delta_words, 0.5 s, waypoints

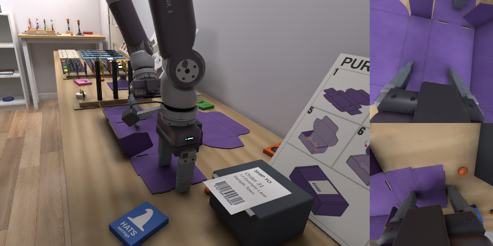R -5 303 433, -3 100 5, 45 6 -89, 81. L -75 298 679, 24 85 -47, -89 0 -45, 90. Base. Camera 318, 3 40 91, 100 -6 0

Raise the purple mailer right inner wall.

R left 1 up 3 away 9 tipaway 0 close 1 L left 2 down 14 near 3 tipaway 0 open 1 B500500500
